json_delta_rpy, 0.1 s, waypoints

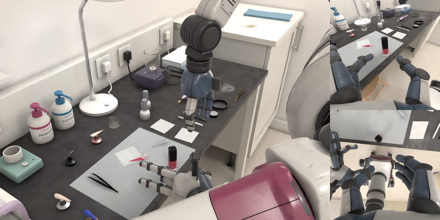R 436 -37 182, 0 0 -100, 17 -98 0, 49, tips 0 -34 145, 23 33 146, 0 33 146, -23 33 146. L 423 54 77, 68 -67 -31, -73 -67 -13, 54, tips 0 37 145, 23 -102 129, 0 -35 146, -23 -103 129. Camera 141 570 638, 46 -71 -54, -84 -54 0

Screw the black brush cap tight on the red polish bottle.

{"done": true}
